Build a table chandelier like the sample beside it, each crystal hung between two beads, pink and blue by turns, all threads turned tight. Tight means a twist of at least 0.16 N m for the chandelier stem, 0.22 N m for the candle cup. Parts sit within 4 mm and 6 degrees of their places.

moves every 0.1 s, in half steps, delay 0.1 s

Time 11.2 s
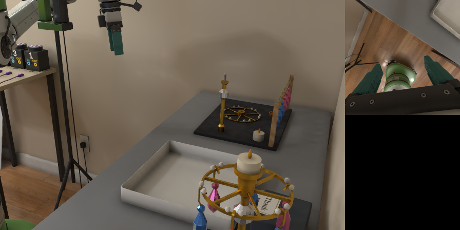C522 R454564545510599495529492405094e378529586

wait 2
Re500498500
Re499496503
Re499492503
R500502500e498490504
Re498490504
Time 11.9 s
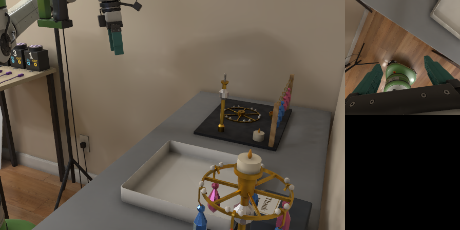C522 R454564546510599495529492405094e378528586

Re498486504
Re498484504
Re498484504
Re498486504
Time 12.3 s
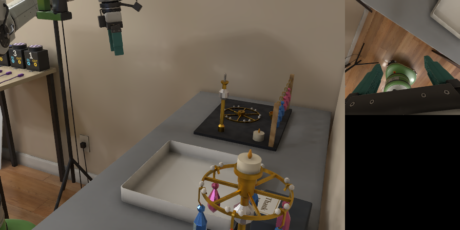C522 R454565546510599495529492405094e378525587

Re498488504
Re498486504
Re498484504
Re498482504
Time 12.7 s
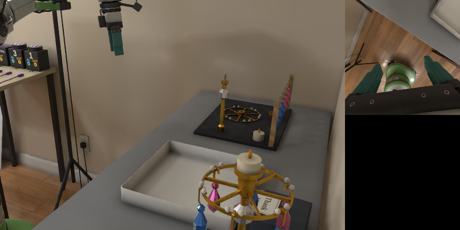C522 R454565546510599495529492405094e377522588

Re499480503
Re497478502
Re497482502
Re498486501
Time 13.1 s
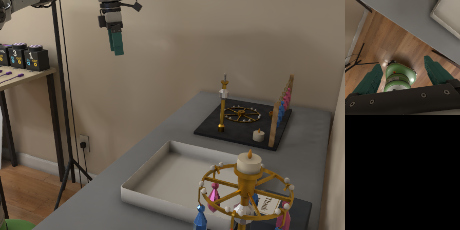C522 R454565546510599495529492405094e377518588

R499496498e498488501
Re498492501
hold
hold
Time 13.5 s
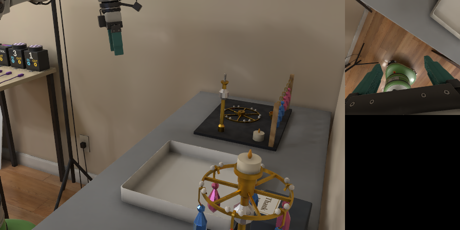C522 R454564545510599495529492405094e377515588

hold
hold
hold
hold
B502501500
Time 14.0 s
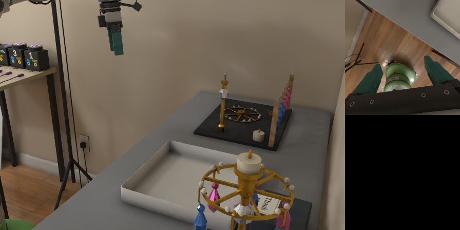C522 R454564545510599495529492405094e377515588

B506504501
B511507503
B516510504
B521513504
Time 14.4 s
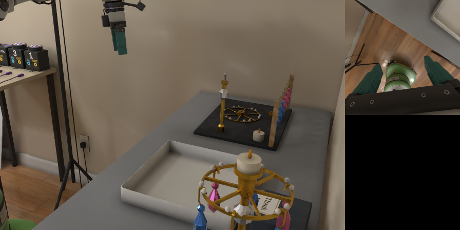C522 R458564547510599495529492405094e379515589

B526516505
B530519507
B533521507
B536523508
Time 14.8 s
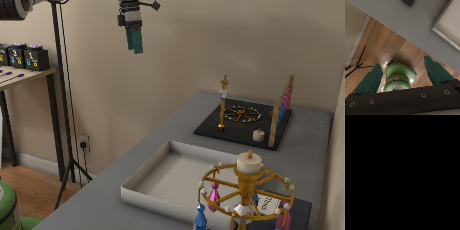C522 R471564552510599495531492405094e391515593

B539525508
B541526509
B542527509
B543528509
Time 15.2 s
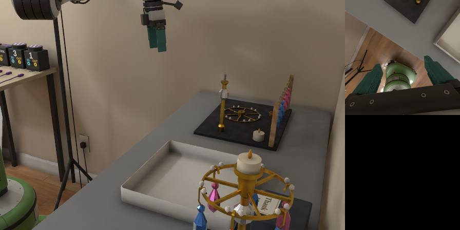C522 R491564561510599495533492406094e409515599

B544528509
B544528510
B542527510
B541526509
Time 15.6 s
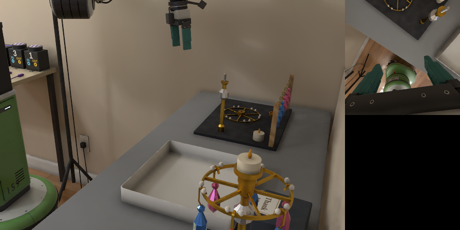C522 R512564570510599496536492407094e429515606

B539525508
B536523507
B533521507
B529518507
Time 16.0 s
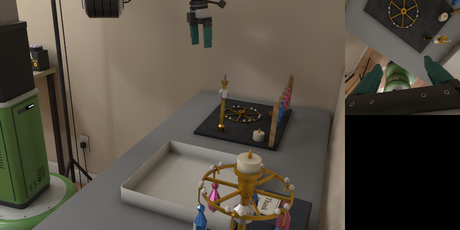C522 R530564579510599496538492408094e447515613

B525516506
B520513504
B516510503
B511507502
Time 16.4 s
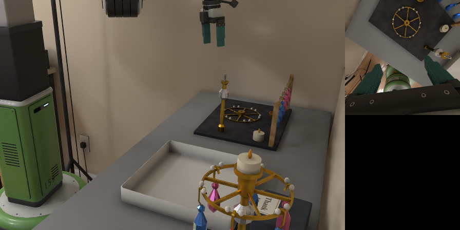C522 R541564585510599496540492409094e459515618

B506503501
hold
hold
hold
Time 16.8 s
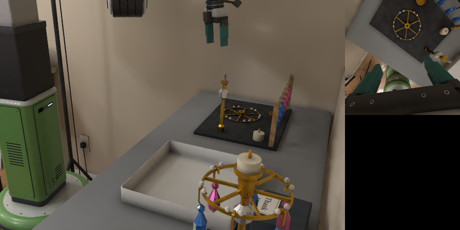C522 R544564586510599496540492409094e462515620

hold
hold
R504508459501488502500
R508516414502476503500
R510520394501470506500e581486497
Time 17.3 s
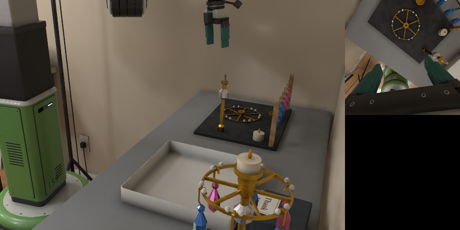C522 R544565580510599497545493411094e464515620

R508516403501470506500e583492495
R503510438499482503500e560514495
Re524534498
R499502498
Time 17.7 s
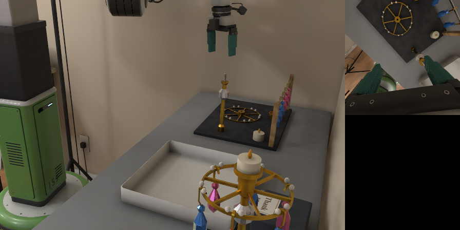C522 R546568564507600499559495420094e479515619

R502502487501496502494e518542499
R506508450500484504500
R507524417500474507500
R506540406501470509494
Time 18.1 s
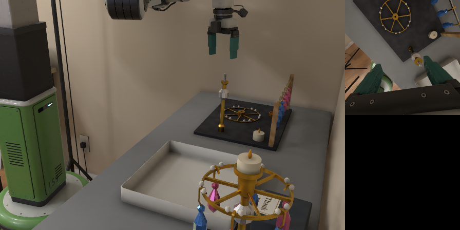C522 R547570557505600499565496424088e485523618

R505550421501474509494e582540470
R503532457499484505494e545534478
R499510487499494503494e514516492
R500500500500500500494
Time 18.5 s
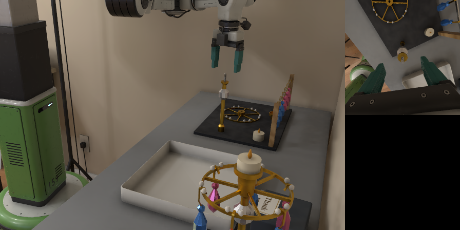C522 R547578544500600500576500435076e501528612

R502498499500502500494
R500498500500500500494
R498498501500500500494
R500512500500500500494
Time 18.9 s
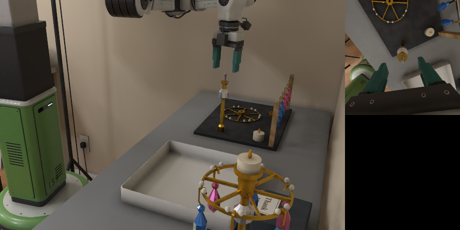C522 R547578544500600500576500435064e501529612

R500550500
R500584500499500498500
R498592501
R500580500
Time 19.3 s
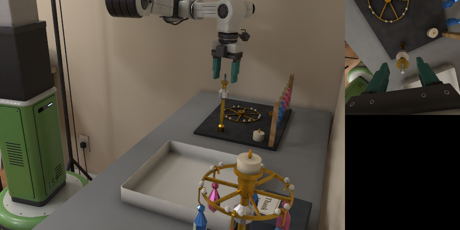C522 R547590544500600499576499435061e500535612

R500558500
R500536500
R500516500
hold
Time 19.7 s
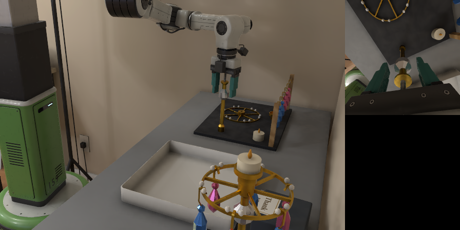C522 R547601544500600500576499435061e498543611

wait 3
R500500500500500500494
hold
hold
R498498501500500500494
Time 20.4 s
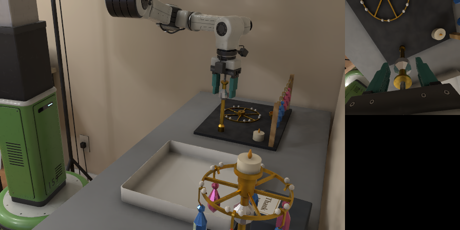C522 R547601544500600500576499435055e498543611

R498498501500500500494
R500498500500500500494
R500500500500500500494
R500500500500500500494
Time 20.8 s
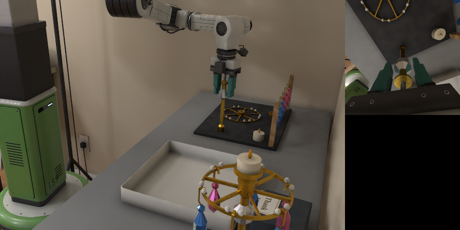C522 R547601544500600499576499435043e497543611

R500500500500500500494
R500500500500500500494
R500500500500500500494
R500500500500500500494
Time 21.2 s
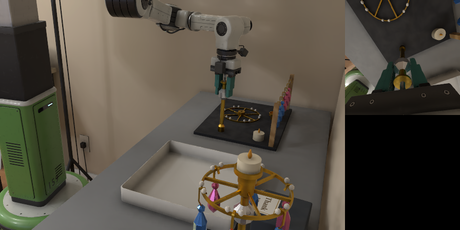C522 R547601545500600499576499435034e497543611

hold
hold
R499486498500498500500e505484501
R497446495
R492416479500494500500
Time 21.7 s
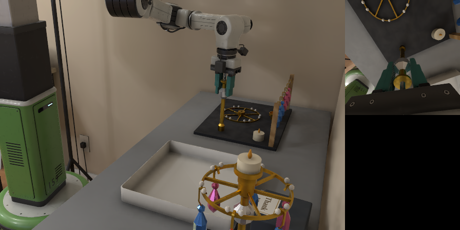C522 R547599544500600500577499436034e498542611

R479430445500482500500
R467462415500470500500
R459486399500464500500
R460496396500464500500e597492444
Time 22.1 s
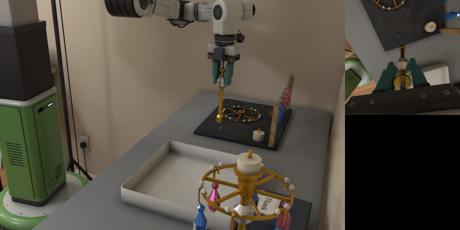C522 R542587532501600500585499448034e507537608

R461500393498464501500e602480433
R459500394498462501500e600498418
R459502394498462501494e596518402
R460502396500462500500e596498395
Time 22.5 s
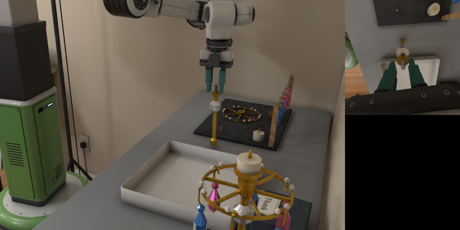C522 R534587509501600500596499472029e528536594

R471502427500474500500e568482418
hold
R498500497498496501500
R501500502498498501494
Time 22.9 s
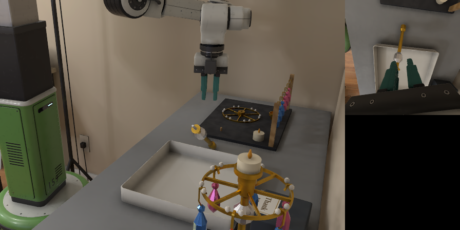C522 R529587497501600500599499487022e542535578

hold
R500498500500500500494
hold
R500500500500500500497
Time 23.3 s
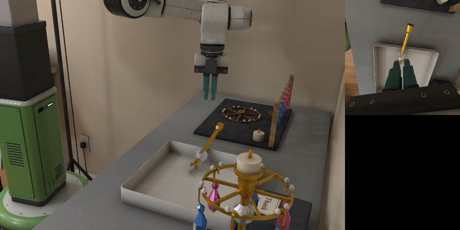C522 R529587497500600500599499488010e542535578

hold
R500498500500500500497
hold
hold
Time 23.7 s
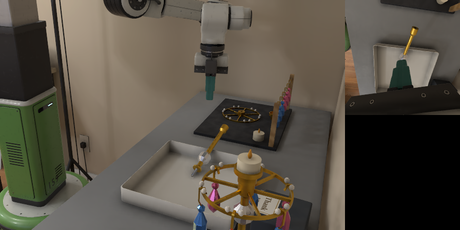C522 R529587497500600500599500488000e542535578

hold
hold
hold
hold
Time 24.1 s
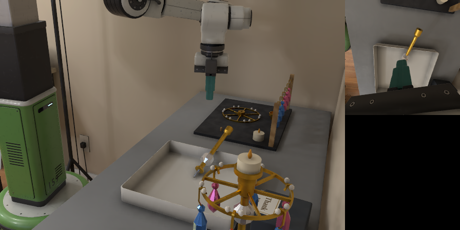C522 R529587497500600500599500488000e542535578

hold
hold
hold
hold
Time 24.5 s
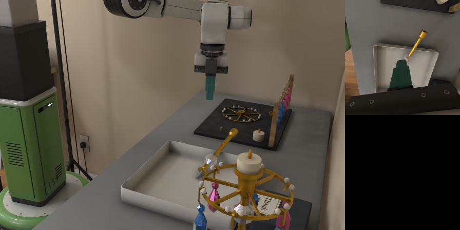C522 R530587497500600500599499488000e542535578

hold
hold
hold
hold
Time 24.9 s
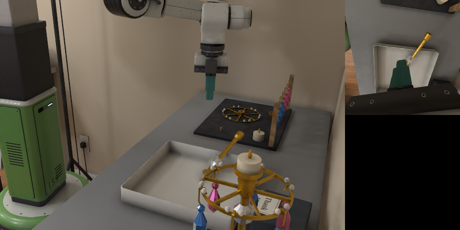C522 R530587497500600500599499488000e542535578

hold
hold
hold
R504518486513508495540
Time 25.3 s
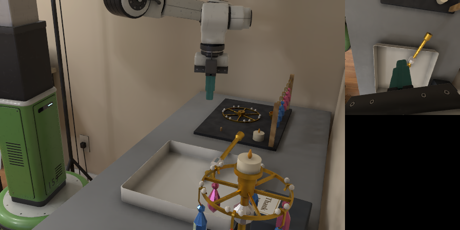C522 R530587497500600500599499488000e542535578

R507534473527514491540e561468402
R508540465535518489540e571450373
R510538469535518489540e560444365
R510538469535518489540e547456362
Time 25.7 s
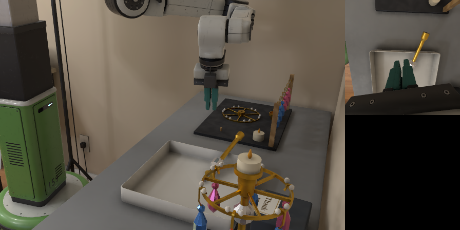C522 R531594492508598518597497477013e552530562

R510538466534518487537e534466360
R510536466534518487500e520472356
R510536466535518489500e508490363
R511536468533518490500e495492364
